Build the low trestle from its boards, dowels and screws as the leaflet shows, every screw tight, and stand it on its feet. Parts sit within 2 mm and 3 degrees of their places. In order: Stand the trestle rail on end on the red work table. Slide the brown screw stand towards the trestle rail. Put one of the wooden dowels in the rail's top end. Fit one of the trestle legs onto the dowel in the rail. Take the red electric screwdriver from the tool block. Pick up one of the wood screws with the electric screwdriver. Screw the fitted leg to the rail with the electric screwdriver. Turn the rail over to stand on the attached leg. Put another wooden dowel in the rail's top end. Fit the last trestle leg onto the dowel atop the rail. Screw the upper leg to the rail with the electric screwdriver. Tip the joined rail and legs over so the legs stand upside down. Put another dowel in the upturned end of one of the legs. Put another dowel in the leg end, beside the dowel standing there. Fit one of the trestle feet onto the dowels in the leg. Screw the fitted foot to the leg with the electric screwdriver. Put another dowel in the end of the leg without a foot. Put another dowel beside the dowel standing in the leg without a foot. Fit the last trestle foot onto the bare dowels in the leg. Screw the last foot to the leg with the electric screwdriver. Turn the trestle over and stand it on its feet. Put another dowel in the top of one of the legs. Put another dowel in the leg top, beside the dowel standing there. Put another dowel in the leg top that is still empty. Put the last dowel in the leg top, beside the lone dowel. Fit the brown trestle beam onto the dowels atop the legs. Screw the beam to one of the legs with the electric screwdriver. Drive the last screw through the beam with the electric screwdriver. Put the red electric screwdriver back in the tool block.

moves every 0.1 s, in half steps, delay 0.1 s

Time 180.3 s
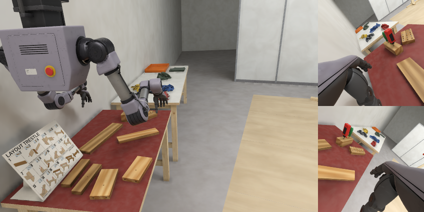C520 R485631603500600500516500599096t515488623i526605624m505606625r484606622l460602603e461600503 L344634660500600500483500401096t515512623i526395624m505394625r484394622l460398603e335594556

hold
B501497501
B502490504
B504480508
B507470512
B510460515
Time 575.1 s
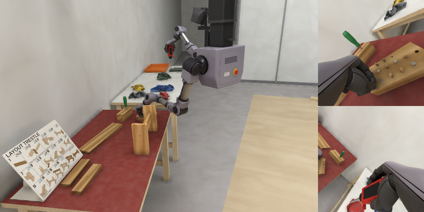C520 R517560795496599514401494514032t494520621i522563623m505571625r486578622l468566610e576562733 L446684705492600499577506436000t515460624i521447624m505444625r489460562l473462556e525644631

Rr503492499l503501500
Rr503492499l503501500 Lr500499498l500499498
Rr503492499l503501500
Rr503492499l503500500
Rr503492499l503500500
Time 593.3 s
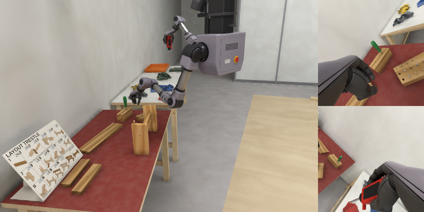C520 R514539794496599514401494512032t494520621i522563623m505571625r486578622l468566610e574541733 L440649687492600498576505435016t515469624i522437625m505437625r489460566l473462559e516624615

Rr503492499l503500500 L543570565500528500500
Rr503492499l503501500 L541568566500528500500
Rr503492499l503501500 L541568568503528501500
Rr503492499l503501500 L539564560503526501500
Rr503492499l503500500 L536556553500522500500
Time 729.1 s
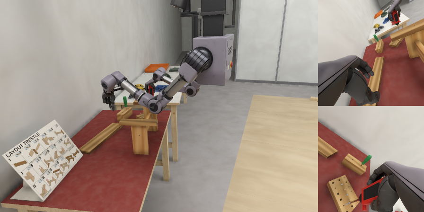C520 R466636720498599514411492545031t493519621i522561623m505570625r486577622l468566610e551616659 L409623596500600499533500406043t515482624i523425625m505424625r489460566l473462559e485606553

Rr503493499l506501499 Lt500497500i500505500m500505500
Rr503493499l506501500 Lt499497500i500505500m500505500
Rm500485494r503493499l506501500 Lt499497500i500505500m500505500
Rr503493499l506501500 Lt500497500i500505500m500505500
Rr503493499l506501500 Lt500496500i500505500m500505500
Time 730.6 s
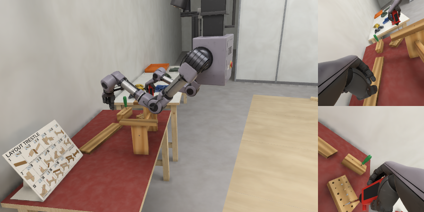C520 R466636720498599514411492545031t493519621i522561623m505570625r486577622l468566610e551616659 L409623596500600499533500406008t515467624i521443625m505444625r489460566l473462559e485606553

Rr503493499l506501500 Lt501493498i500505499m500504498r500500499l500500499
Rr503493499l506501500 Lt500499500i500500499m500500499r500500501l500500501
Rr503493499l506501499 Lt500498499i500501499m500501499r500499500l500500501
Rr503493499l507500499 Lt501491497i500503498m500504498r500499498l500500499
Rr503493499l506501500 Lt502482493i499508497m500508496r500500497l500500497
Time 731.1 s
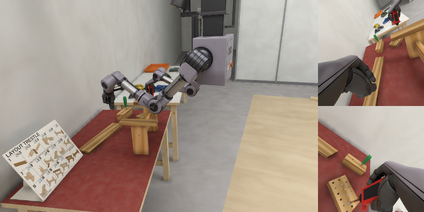C520 R466636720498599514411492545031t493519621i522561623m505570625r486577622l468566610e551616659 L409623596500600499533500406002t515462623i521445624m505445624r489460566l473462560e485606553

Rr503493499l506502500 Lt503476489i499512495m500511494r500500497 B499500500
Rr503493499l506502500 Lt502483492i499510496m500507497r500500497l500500498 B493498500
Rr503493499l506501500 Lt501492497i500506498m500502500r500500497l500500498 B482495500
Rr503493499l506501500 Lt499509503i500496502m500493504r500500504l500500503 B469491500
Rr503493499l507500500 Lm500493503 B456488500
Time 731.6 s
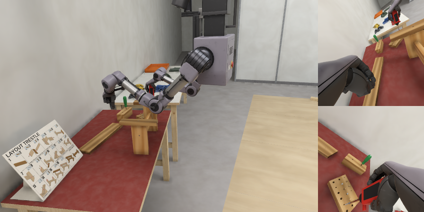C520 R468636719498599514411492545031t493519621i522561623m505570625r486577622l468566610e554616658 L412622596499600500533500406000t515455621i521446624m505450622r489460561l473462556e488606553

Rr503493499l507501500 B447486500
Rr503493499l506501500 Li500499500 B441485500
Rr503493499l506501500 B436483500
Rr503493499l506501500 B436483500
Rr503493499l506501500 Lt501500501i500501500 B440484500
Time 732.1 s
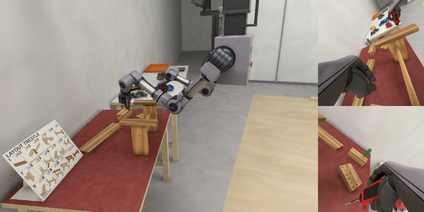C520 R497636714498599514411492545031t493519621i522561623m505570625r486577622l468565610e582616653 L440622591500600499533500406005t514463624i521443626m505443625r489460566l473462560e516606548

Rr503493499l506501500 B446485500
Rr503493499l507501500 B455487500
Rr503493499l507501500 Lt500499500 B466491500
Rr503493499l507501499 B478494500
Rr503493499l507501499
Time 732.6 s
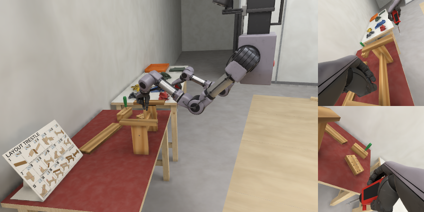C520 R525636710499599514411492545031t493519621i522561623m505570625r487577622l468566610e609616649 L468623586500600500533500406004t515463625i521444626m505443625r489460566l473462560e543606543

Rr503493499l506501500
Rr503493499l506502500
Rr503493499l506501500
Rr503493499l507501500
Rr503493499l507501500
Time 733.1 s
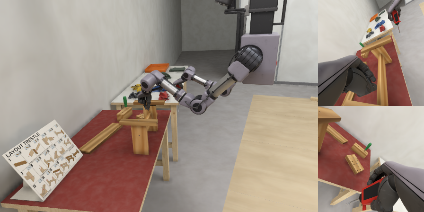C520 R526636710498599514411492545031t493519621i522561623m505570625r486577622l468566610e611616649 L469622586500600499533500406004t515463625i521444626m505443625r489460566l473462560e545606543

Rr503493499l507501500
Rr503493499l507501500
Rr503493499l507501500
Rr503493499l507501500
Rr503493499l507501500
R492488495500496500500r503493499l507501500 L497500497500496500500
R478474487499492498500r503493499l507501500 L491502493500488500500
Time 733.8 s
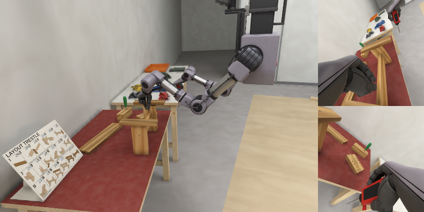C520 R526636710498599514411492545031t493519621i522561623m505570625r487577622l468565610e611616648 L469623586500600499533500406004t515463625i521444626m505443625r489460566l473462560e545606543

R461456474499484498500r503493499l507501500 L484504485500478500500
R447440464499478498500r503493499l507501500 L477506478500470500500
R440430458499474498500r503493499l507501499 L476508475500464500500
R437428455499474498500r503493499l507501499 L474508475501462502500
R436428453497474499500r503493499l506502500 L474510475501462502500
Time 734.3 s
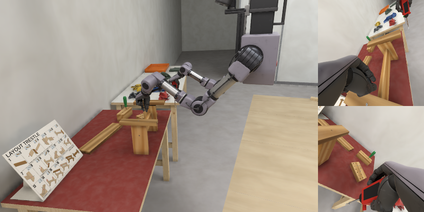C520 R516625702498599513405494531031t493519621i522561623m505570625r487577622l468565610e600611647 L465624582500600499552499415004t515463625i521444626m505443625r489460566l473462560e546607541

R435426449497472499500r503493499l506502500 L473510473500460500500
R439426450499472498500r503493499l506501500 L473508473500462500500
R439424448500470500500r503493499l507501500 L473508473500462500500
R440426445500470500500r503493499l507501500 L476508475500464500500
R444428444500470500500r503493499l507501500 L479508478500468500500
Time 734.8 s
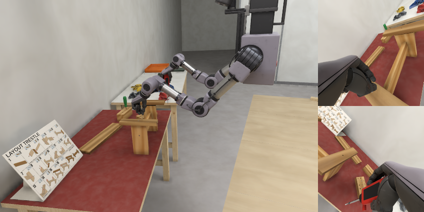C520 R500606689496599511400495507031t493519621i522561623m505570625r487577622l468565610e583598644 L458626575500600500578500437004t515463625i521444626m505443625r489460566l473462560e547609540

R445430441503470501500r503493499l507501500 L484506485501476502500
R444430439503470503500r503493499l507501500 L490504489499484503500
R445432435501470504500r503493499l507501500 L494502496498492501500
R446436432501468502500r503493499l507501500
R446444428501466504500r503493499l507501500
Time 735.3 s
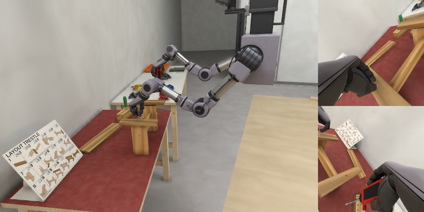C520 R485589674492599511402494480031t493519621i522561623m505570625r487577622l468565610e571582639 L455628571500600500589500454004t515463625i521444626m505443625r489460566l473462560e548609540

R446456422501466504500r503493499l507501500
R454476425501468504500r503493499l507501499
R462494437501472502500r503493499l507501499
R473506454498478501500r503493499l507502500 L500500500
R481508471498484501500r503493499l506502500
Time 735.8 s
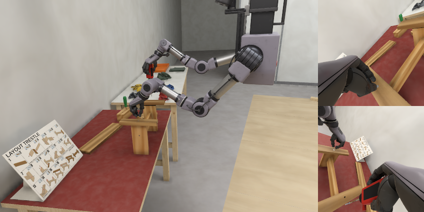C520 R473580655487599509412493453031t493519621i522561623m505570625r487577622l468565609e564569634 L455628571500600500589500454004t515463625i521444626m505443625r489460566l473462560e547609540

R490504484r503493499l507501500
R495500493501496502500r503493499l507501500
Rr503493499l507501500
Rr503493499l507501500
R501498502r503493499l507501500
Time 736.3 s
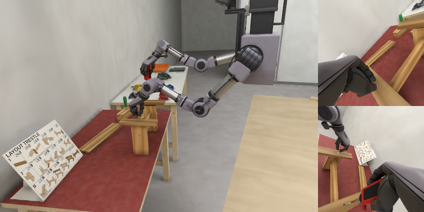C520 R470582651486599507416492446031t493519621i522561623m505570625r487577622l468565610e563566633 L455628571500600500589500454004t515463625i521444626m505443625r489460566l473462560e547609540

Rr503493499l507501500
Rr503493499l507501500
Rr503493499l507501500
Rr503493499l507501500
R500502500r503493499l507501500 L500502500
R497506499r503493499l507501500 L500508500
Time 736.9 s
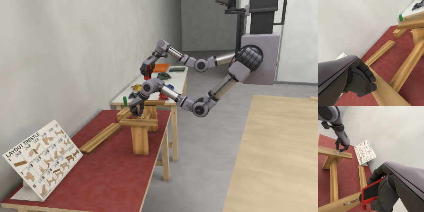C520 R470582651486599507416492446031t493519621i522561623m505570625r487577622l468565610e563566633 L455628571500600500589500454004t515463625i521444626m505443625r489460566l473462560e547609540

R497512497r503493499l507501499 L500518500
R497518497500502500500r503493499l507501499 L500524500
R497520499r503493499l507502500 L500524500
R497516499r503493499l506502500 L500522500502500499500
R498510501r503493499l507502500 L498516501
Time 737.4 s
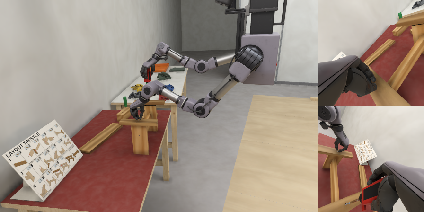C520 R469586650486599507416492447031t493519621i522561623m505570625r487577622l468566610e563568632 L455633571500600500589499454004t515463625i521444626m505443625r489460566l473462560e549610539

R500508500r503493499l507501500 L498510501
Rr503493499l507501500
Rr503493499l507501500
Rr503493499l507501500
R500504500500500500500r503493499l507501500
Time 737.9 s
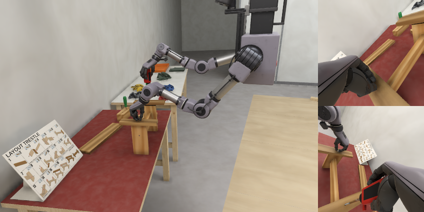C520 R469587650486599507416492447031t493519621i522561623m505570625r486577622l468566610e564569632 L454634571500600500589500454004t515463625i521444626m505443625r489460566l473462560e549610539

Rr503493499l507501500 Lt500500499
R502502499r503493499l507501500
R502496499r503493499l507501500 Lt500499499
R500484500r503493499l507501500 Li500499500
R498480501r503493499l507501500
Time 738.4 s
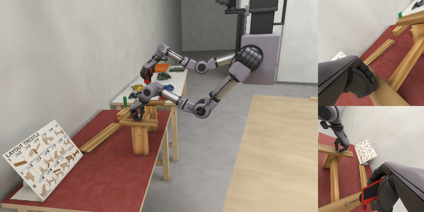C520 R469588650486599507416492447031t493519621i522561623m505570625r487577622l468565610e564570632 L454634571500600501589500454004t515463624i521444626m505443625r489460566l473462560e549610539

R500486500r503493499l507501499 Lt500500501i500499500
R498494501r503493499l507501499
R494496502r503493499l507501500 Li500499500
R494500502r503493499l507502500
R498502501r503493499l507502500 Lt500501500
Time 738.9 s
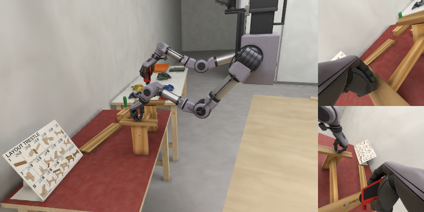C520 R469586650486599507416492447031t493519621i522561623m505570625r487577622l468565610e563567632 L454634571500600500589500454003t515462624i521443625m505443625r489460566l473462560e549610539

R500506500r503493499l507501500
R500506500r503493499l507501500 Lt500502500
R500506500r503493499l507501500
R500506500r503493499l507501500
Rr503493499l507501500
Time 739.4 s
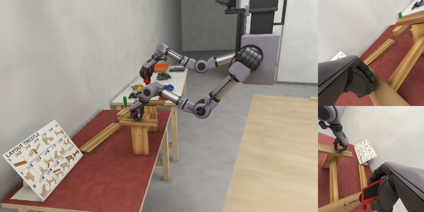C520 R468587650486599507416492447031t493519621i522561623m505570625r487577622l468565610e563568632 L454634571500600500589500454004t515462624i521443625m505444625r489460566l473462560e549610539

Rr503493499l507501500 Li500501500
Rr503493499l507501500
Rr503493499l507501500
Rr503493499l507501500
Rr503493499l507501499 Li500499500
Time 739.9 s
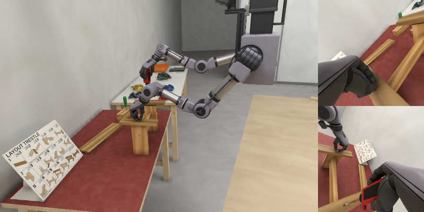C520 R468587651485599508416492447031t493519621i522561623m505570624r487577622l468565610e563568632 L454634571500600501589500454004t515463624i521444625m505444625r489460566l473462560e549610539

Rr503493499l507501499
R502496499r503493499l507502500
R502488499r503493499l507502500
R500484500r503493499l507502500
Rr503493499l507501500
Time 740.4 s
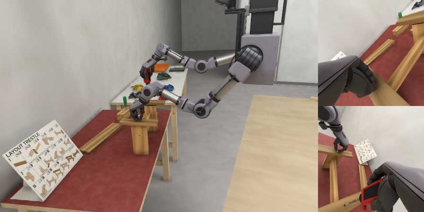C520 R469587650486599507416492447031t493519621i522561623m505570625r487577622l468565610e563568632 L455634571500600500589500454005t515463624i521443625m505443625r489460566l473462560e549610539

R504494499r503493499l507501500
R510496498r503493499l507501500
R510500498r503493499l507501500
R506504498r503493499l507501500
R502506499r503493499l507501500 Lt499500501i500501501
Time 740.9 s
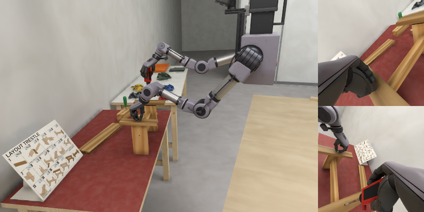C520 R470586650486599507416492447031t493519621i522561623m505570625r487577622l468565610e564569632 L454634571500600500589500454005t515463624i521443625m505444625r489460566l473462560e549610539

R500506500t518548483r503493499l507501500
R501506502r503493499l507501500 Li500501500
R500506500r503493499l507501500
Rr503493499l507501500
Rr503493499l507501499 Lt500501500i500499500
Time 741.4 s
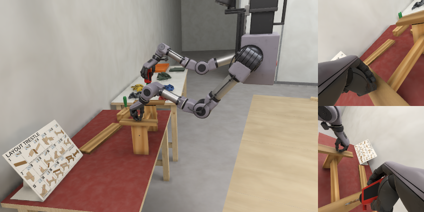C520 R470587650486599507416492447031t492519621i522561623m505569624r486577622l468565610e564570632 L454634571500600501589500454003t514462625i521444625m505443625r489460566l473462560e549610539

Rr503493499l507501499
Rr503493499l507501500
Rr503493499l507502500 Lt500501499
Rr503493499l507501500
Rt519548484r503493499l507501500
R500496500r503493499l507501500
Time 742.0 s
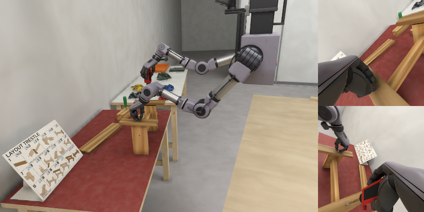C520 R470587650486599508416492447031t492519621i522561623m505570624r486577622l468566610e564570632 L454634571500600501589500454004t515463624i521444625m505443625r489460566l473462560e549610539

R502488499r503493499l507501500
R500486500r503493499l507501500 Lt500499500
R500486500r503493499l507501500
R497492499r503493499l507501500
R495496498r503493499l507501500
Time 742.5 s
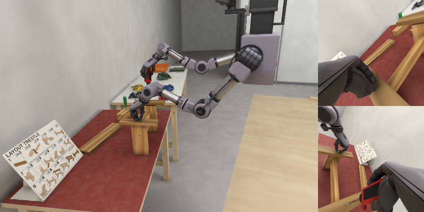C520 R470586650486599507416492447031t493519621i522561623m505570624r487577622l468565610e564569632 L454634571500600501589500454004t515463624i521444625m505444625r489460566l473462560e549610539

R492500496r503493499l507501500
R497504497r503493499l507501500
R499506498r503493499l507501499
R500508500r503493499l507501499
R500506500r503493499l507501500
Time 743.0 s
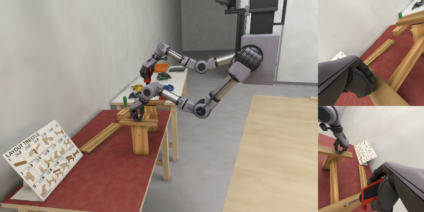C520 R469586649486599507416492447031t493519621i522561623m505570624r487577622l468565610e563569631 L454634571500600501589500454004t515462624i521444625m505444625r489460566l473462560e549610539

R501506502r503493499l506502500
Rr503493499l506501500
R502506499r503493499l507501500
Rr503493499l507501500
R502506499t520548484r503493499l506501500 Li500498499
